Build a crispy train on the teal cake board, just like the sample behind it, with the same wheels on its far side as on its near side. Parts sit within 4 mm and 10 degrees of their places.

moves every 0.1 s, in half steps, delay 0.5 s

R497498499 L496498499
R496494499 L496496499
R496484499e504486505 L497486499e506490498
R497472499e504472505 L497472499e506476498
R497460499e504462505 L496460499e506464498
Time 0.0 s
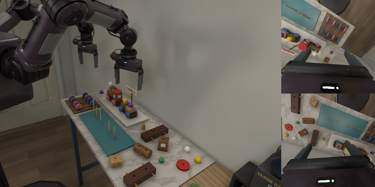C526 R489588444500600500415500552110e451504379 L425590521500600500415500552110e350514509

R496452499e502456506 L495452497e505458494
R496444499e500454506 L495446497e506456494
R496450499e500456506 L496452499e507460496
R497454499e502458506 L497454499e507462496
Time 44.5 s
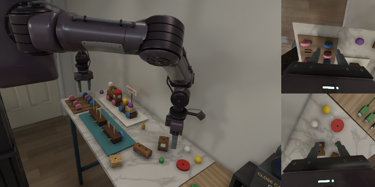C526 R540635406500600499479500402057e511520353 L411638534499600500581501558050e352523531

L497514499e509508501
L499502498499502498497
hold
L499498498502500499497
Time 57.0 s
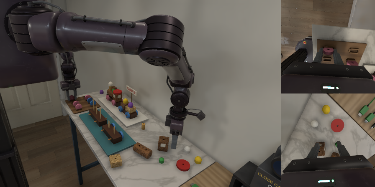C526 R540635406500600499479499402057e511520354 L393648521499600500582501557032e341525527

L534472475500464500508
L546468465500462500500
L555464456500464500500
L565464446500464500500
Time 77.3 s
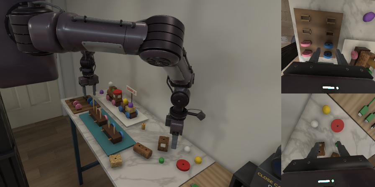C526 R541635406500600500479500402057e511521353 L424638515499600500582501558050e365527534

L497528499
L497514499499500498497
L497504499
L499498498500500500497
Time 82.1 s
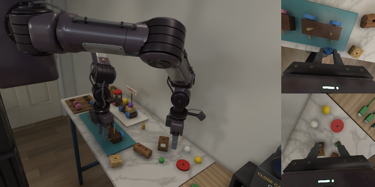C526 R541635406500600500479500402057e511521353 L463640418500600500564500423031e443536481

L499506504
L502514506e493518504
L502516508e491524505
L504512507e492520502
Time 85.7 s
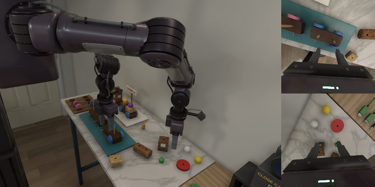C526 R541635406500600500479500402057e511521353 L465631427500600500577500437050e440536490

L455482598500464500500
L455486598501466502500
L455490600501466502500e409482559
L455496600500466500500e401482553
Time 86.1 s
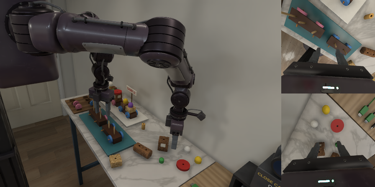C526 R541635406500600500479500402057e511521353 L458624445500600500592500461050e432527505

L455502598500464500500
L456506595500464500500
L459514590500464500500
L462522581503462501500
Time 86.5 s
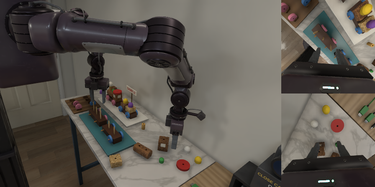C526 R541635406500600500479500402057e511521353 L448620467500600500599500488050e414524522

L467530571503462501500
L475536560500464500500
L479544546500464500500
L484550530502466499500
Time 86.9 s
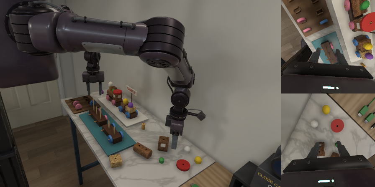C526 R541635406500600500479500402057e511521353 L439621488500600499599500515050e391522532

L490546516502472499500
L495534506500484500500
L498520501500494500500
L497508499
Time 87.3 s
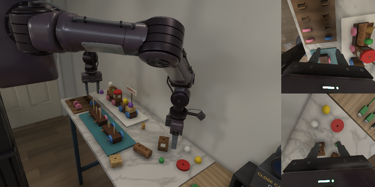C526 R541635406500600500479500402057e511521353 L432628503500600499590501543050e376524534

hold
hold
hold
L502510499499500498497
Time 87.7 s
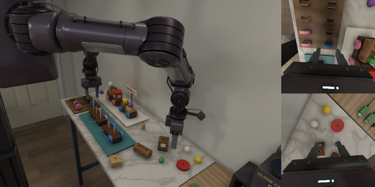C526 R541635406500600499479500402057e511521353 L431638506499600500582501558050e374528534

L503524501501500497496
L500534500
L499538498500500500497
L497536499
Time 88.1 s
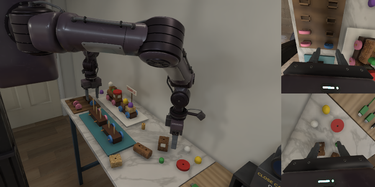C526 R540635406500600500479500402057e511521353 L430638506499600500582501558050e374529534

L497528499500500500497
L497514499
L498504501500500500497
L498498501
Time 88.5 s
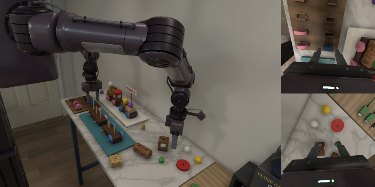C526 R541635406500600500479500402057e511521353 L431644506500600500582500558043e376531534

L499498498500500500497
hold
hold
L498498501499500498497
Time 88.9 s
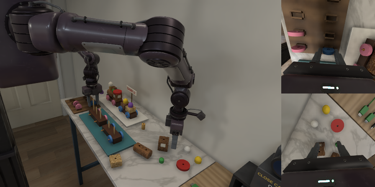C526 R541635406500600500479500402057e511521353 L431649506500600500582500558037e378534533

hold
hold
hold
L497500499500500500497
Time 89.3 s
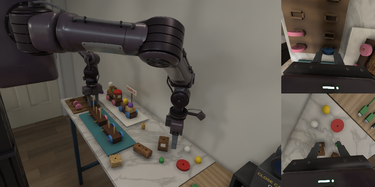C526 R541635406500600500479500402057e511521353 L431649506500600500582500558035e378534533

L497500499500500500496
L499500498
hold
hold
L497486499502500499500
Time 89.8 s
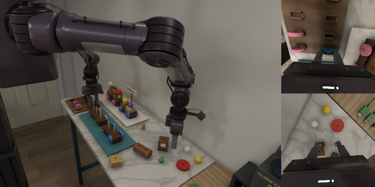C526 R540635406500600500479500402057e511521353 L431649507500600500582500558033e377534533

L497470499503500501500
L499452498
L499440496500502500500e491472505
L500434494500514500500e494464506
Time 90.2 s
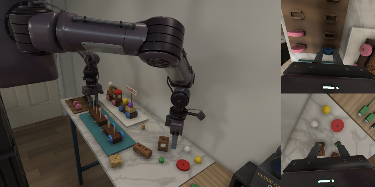C526 R540635406500600500479500402057e511521353 L431649506500600500582500558030e378534533

L501436489500524500500
L504438478500532500500
L508440464501536502500
L512448452501536502500
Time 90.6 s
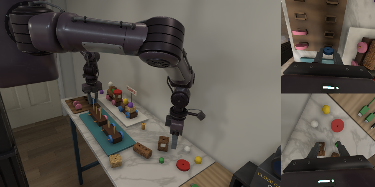C526 R541635406500600499479499402057e511521353 L431643506500600501582500558030e376532533

L513458441500538500500
L517470432500538500500
L519478425498536501500
L521486420498536501500e582496481
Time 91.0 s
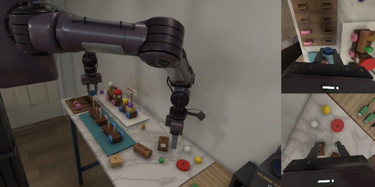C526 R540635406500600500479500402057e511521353 L432629503500600501590499544030e374525534

L522496416500538500500e594500471
L525504411500538500500e603494462
L524510409500536500500e605492453
L523516411500536500500e596504445
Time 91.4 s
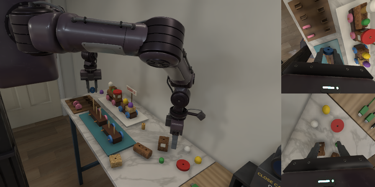C526 R541635406500600500479500402057e511521353 L435620491500600501599500516030e383522534

L519524412500538500500e585516444
L520530416498538501500
L519532421498536501500
L517538428499536498500
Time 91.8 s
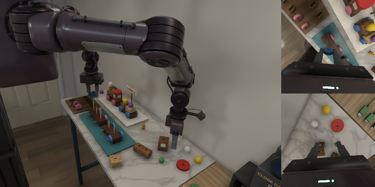C526 R541635406500600499479499402057e511521353 L441619473500600501599500487030e403521528

L515542435499538498500
L514544443500538500500
L511548455500536500500e526534454
L507550469499534498500e515534466
